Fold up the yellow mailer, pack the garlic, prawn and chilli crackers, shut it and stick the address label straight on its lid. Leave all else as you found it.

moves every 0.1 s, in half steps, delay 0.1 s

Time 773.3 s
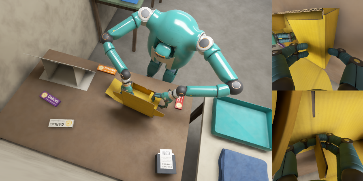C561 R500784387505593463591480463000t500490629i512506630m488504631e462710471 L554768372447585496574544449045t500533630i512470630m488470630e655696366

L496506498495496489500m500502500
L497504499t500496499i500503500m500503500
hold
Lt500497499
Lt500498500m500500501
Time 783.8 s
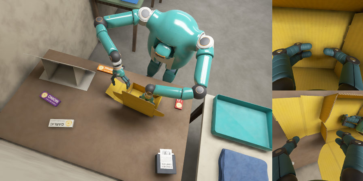C561 R487753403515591462590472467100t500441645i512558647m488558646e450694493 L538786378498600497590500457028t500523630i512478630m488477631e610709366

R490498506 Li500492504
Lt500504504m500498501
hold
R498502497
hold
Li500491505
hold
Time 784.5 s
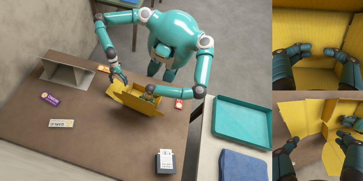C561 R484751406519590461589467469100t500441645i512558647m488558646e449693499 L538786378498600497590500457028t500523629i512478630m488477631e610709366

Lt500505504m500499501
R491504501498498494500
R479510508494494487500
R463518521490492480500 Li500490505
R447526531485490472500 Lm500499500
R442536532480490465500 Lt500505504
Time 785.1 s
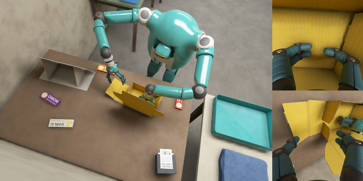C561 R479753409531585457586456475100t500441645i512558647m488558646e449694505 L538786378498600497590500457028t500523629i512478630m488477631e610709366

R448550526481488462500
R466556517483488466500e511562517 Li500489505
R487556506484488470500e514564500
R508542495487492475500e514560491 Lt500505504
R530526488492494479500e511546488
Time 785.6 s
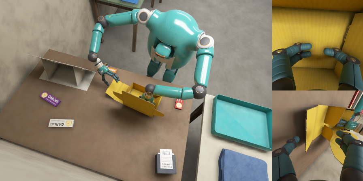C561 R471765414560562450569428493100t500440645i512558647m488558646e451709514 L538786378498600497590500457028t500523629i512478630m488477631e610709366

R531510485494496487500e507524489 Lt500506504i500488505
Re503508493
R502502496
Lm500500501
hold
Li500488506
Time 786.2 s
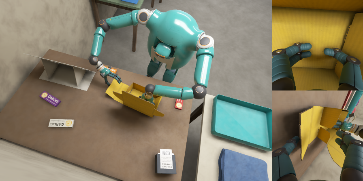C561 R476767412566555449563423498100t500440645i512558647m488558646e453715512 L538786378498600497590500457029t500524629i512478630m488477631e610709366

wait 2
Lt500505504
Li500488506
hold
R500502496 Lt500504504
R500500496t500507500i500497499m500495500
R504488495498498494500t500515500i500489500m500487500
R510474494496496490500t500513500i500489500 Lm500501500
R514470491495496489500i500488497m500487495
R514468489494496487500i500488492m500488489
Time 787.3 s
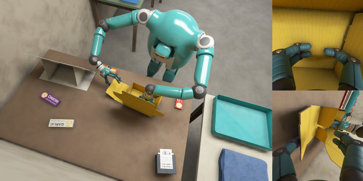C561 R477764412568552449561420500079t500452645i512549647m488548646e453715512 L538786378498600497590501457029t500524629i512477630m488477631e610709366

R516470488494496487500t500503498i500487486m500487485
R520472487494496487500t500493500i500488487m500491489 Li500488507
R527474483494496487500t500502501i500499504m500500504
R530476481494494487500t500513501i500498508m500498508
R530478481495494489500t500511501i500501508m500500507e502506485
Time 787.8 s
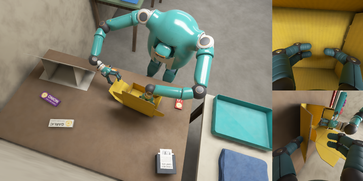C561 R483755409576541449551414506064t500451645i512532635m488532633e454718510 L538786378498600497590501457029t500524629i512477630m488478631e610709366

R532482480495496489500t500503500i500499498m500498498e502508485
R537486479494496487500t500496500i500501497m500501497e506516484 Lt500503504i500487507
R538490478494496487500e510520482 Lm500499500
R539496475495496489500t500499500e510522479
R539504475496496490500t500503499i500498496m500498496e512522478
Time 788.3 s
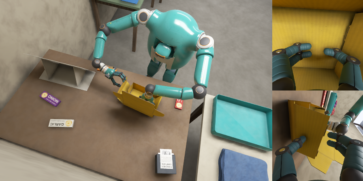C561 R493750404582530451541410513058t500458646i512533639m488532637e455721505 L538786378498600497590501457029t500524629i512477630m488478631e610709366

R539510475496498490500t500504499i500497496m500497496 Lt500504503
R535512478496498493500t500504500i500497497m500497497
R529520482t500503500i500498499m500498499
R519524485t500502500m500498499
R510526489503502501500t500501500i500498499
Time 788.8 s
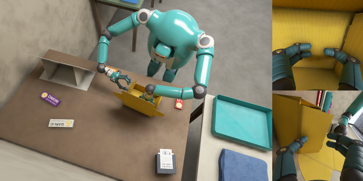C561 R502751399585523452535408517047t500465644i512530635m488529633e458727500 L538786378498600497590501457029t500524629i512477630m488477631e610709366

R505530492505502504500t500503498i500495494m500495496
R504532495506502510500t500502494i500493493m500494496 Lt500503503
R502534496507504515500t500500494i500494495
R502532499508506516500t500499491i500498501m500498501
R499526498509506514500t500489491i500506502m500506501e489480502
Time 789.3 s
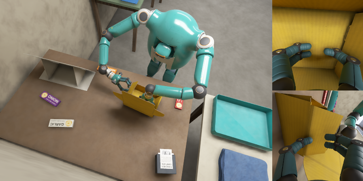C561 R503758397581531451542410513027t500479635i512523628m488523629e459727499 L538786378498600498590501457029t500524629i512477630m488477631e610709366

R501514497505504508500t500488493i500507502m500507502
Rt500492498i500506501
Rt500498502i500505501
R498502497t500501503i500504501m500501500
Ri500504501 Lt500503502
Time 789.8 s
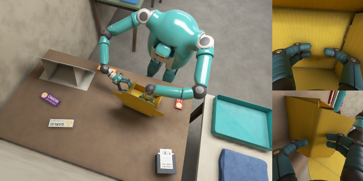C561 R503761397577538450548413509044t500468627i512528630m488529631e457724499 L538786378498600498590501457029t500524629i512477630m488477631e610709366

hold
R501502497502500503500
R504504495509504514500
R506506494513508525500i500501501
R507506493515510531500
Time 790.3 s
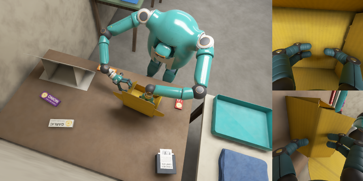C561 R503762397575543450552415506044t500469629i512531630m488530631e456722499 L538786378498600498590501457029t500524629i512477630m488477631e610709366

R507508493515512531500i500500501
R506510491514512529500
R506510491514510529500i500499501
R506510491514508529500e495438458 Lt500502503
R506512491514510529500
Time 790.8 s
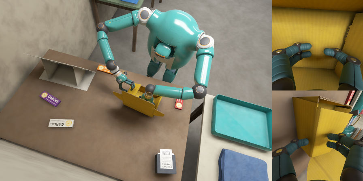C561 R505764396554568450573433489044t500469629i512531630m488530631e452706493 L538786378498600498590501457029t500524629i512477630m488477631e610709366

R506514494515510528500
R505514492515510528500 Li500487508
R505518492515510528500
R503518493513510527500i500500501
R500512496508506516500 Lt500502502
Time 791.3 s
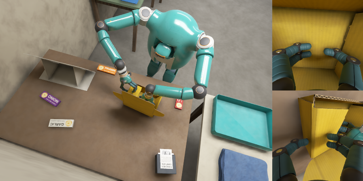C561 R506767394530585456586456475044t500469629i512530630m488530631e454695482 L538786378498600498590501457029t500524629i512477630m488477631e610709366

R498506497504502507500
Ri500499501
hold
R498504497500500500500
hold
R496506498501500502500t500505500m500496500
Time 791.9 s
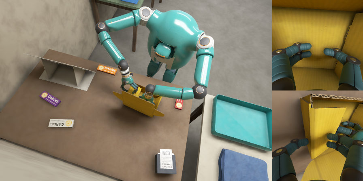C561 R506768394522588458589464471044t500469629i512530631m488530631e455694478 L538786378498600498590501457029t500524629i512477630m488477631e611709366

R496512498506504510500t500506500m500495500
R497518495510508520500i500499500m500495500
R497522495508508523500t500498500i500499500m500495500
R495524496504508526500t500498500m500499500e520498464
R493526500503508527500t500501499i500497499m500498499
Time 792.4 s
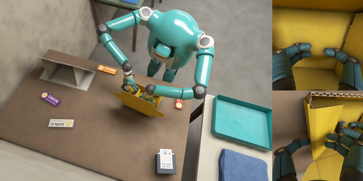C561 R505771394507592462591478465038t500472630i512530631m488524631e457694473 L538786378498600498590501457029t500524629i512477630m488477631e611709366

R493524500502508525500t500503499i500496499
R493524500499508522500t500503499m500498499
R493524500496508519500
R494522499495506518500t500502500i500497500
R496520498496504512500
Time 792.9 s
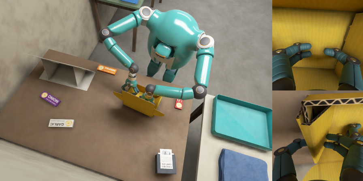C561 R503776394485591460591497459033t500475628i512528630m488523630e462696466 L538786378497600498590501457029t500524629i512477630m488477631e611709366

Rm500498500
R497508499t500501500i500497500
R497504499m500498500
Rt500502500i500497500m500497500
Rt500502499i500497499
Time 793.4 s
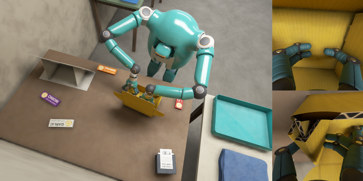C561 R503777394481589459591499458030t500476629i512526630m488522630e463698464 L538786378497600498590501457029t500524629i512477630m488477631e611709366

Rt500503499i500496499m500496499
Rt500503499i500496499m500496499
R496504500495500503500t500503499i500495499m500495499
R495506503489500505500t500503499i500495499
R494508506487500506500t500504499i500495499m500494498
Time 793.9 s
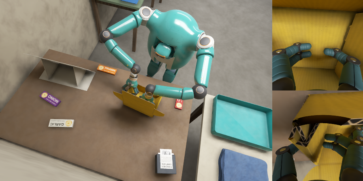C561 R503778394480588456591500458025t500480628i512523630m488520630e463698465 L538786378497600498590501457029t500524629i512477630m488477631e611709366

R495508508487500506500t500504499i500495499m500494498
R495508508487500506500t500504499i500494499m500493498 Li500486508
R495508508487500506500t500504499i500494498m500493497
R497506507492500505500t500504499i500494498m500492497
Rt500505499i500494498m500492497
